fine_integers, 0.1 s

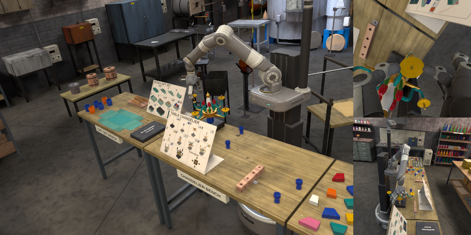R 333 -504 1099, -1 -3 -100, -76 -64 2, 48, tips 0 -37 162, 30 94 177, 0 34 165, -30 95 177. Base. Camera 1381 1207 1958, -40 -79 -46, -85 51 -14
33262,-50402,109929,28237,-13121,42,4757,0,-3702,16187,3035,9417,17662,0,3384,16458,-3034,9452,17650,0,0,0

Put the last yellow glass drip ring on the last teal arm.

33250,-50423,109388,28239,-13110,36,3285,0,-2871,15984,3034,9408,17669,0,2061,15973,-3034,9443,17657,21,0,1
